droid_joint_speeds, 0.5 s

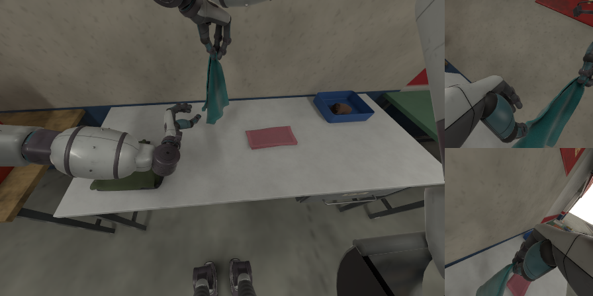R joints 130 20 -106 97 74 -108 134, 742 -45 1252, 18 -7 -98, 45 -88 15, 0, tips 21 47 154, 30 62 155, 9 61 154. L joints 99 48 -121 128 151 80 3, 659 72 1056, 69 -67 -27, -72 -65 -23, 36, tips 21 -30 153, 30 -86 154, 6 -86 155. Torso joints 522. Base. Head -6 54. Camera 157 -8 1486, 58 -6 -81, -10 -100 0

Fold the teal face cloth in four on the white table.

[0.00, 0.00, 0.00, 0.00, 0.00, 0.00, 0.00, 1.00, 0.000, 0.000, 0.000, 0.000, 0.000, 0.000, 0.000, 0.000, 0.000, -0.17, -0.13, 0.16, -0.13, -0.03, 0.18, -0.11, 0.70, 0.000, 0.000, 0.000, 0.000, 0.000, 0.000, 0.000, 0.000, 0.000, 0.001, 0.000, 0.000, 0.000, 0.00, 0.00]
